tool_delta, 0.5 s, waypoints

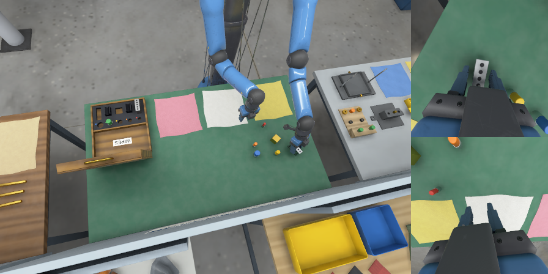R 292 1054 499, 0 100 0, -95 0 -32, 35. L 599 1127 350, 20 94 -28, -81 0 -59, 48. Base. Camera 1166, 7 94 34, 100 -7 0

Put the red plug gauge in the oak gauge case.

R500500500 L500501500500500500460 B500500500
